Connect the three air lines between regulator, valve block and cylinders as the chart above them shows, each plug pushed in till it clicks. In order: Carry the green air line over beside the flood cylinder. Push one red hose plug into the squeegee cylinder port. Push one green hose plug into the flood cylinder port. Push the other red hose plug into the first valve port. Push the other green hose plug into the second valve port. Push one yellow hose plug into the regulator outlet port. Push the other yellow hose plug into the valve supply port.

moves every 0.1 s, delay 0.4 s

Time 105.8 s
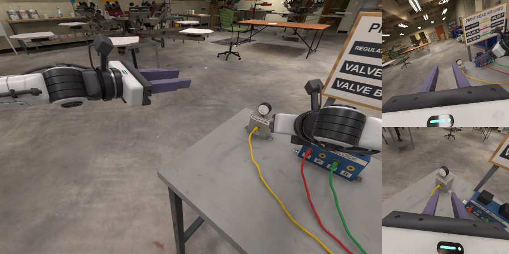C537 R574583361508558581599501490039e628539256 L501545365581515556554518418045e388525283

R513487472500483500500 L538516470499516504500e530487514
R509488477501486500500 L535518469498516504500e533487513
R507492483501490500500 L535522468498516505500
R504497491500494500500 L532525467497516507500
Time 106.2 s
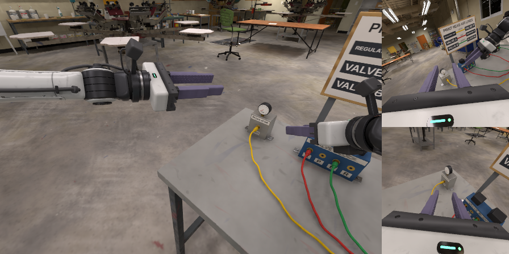C537 R579578348486558580599500517043e636538233 L522547353593515532529520406045e400518291

R501499498 L529528467497515509500
L525529468497514510500
L523531469497513510500
L521534470497512512500
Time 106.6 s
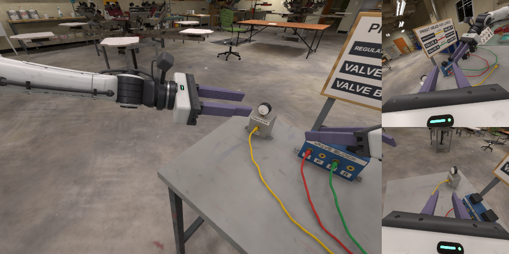C537 R583573339472557577594500534043e638540220 L538556339597522508504518402045e415514296

L518537471497511513500
L516537474497510514500e536501502
L513536477497508514500e533505502
L509529482498505512500e525504500
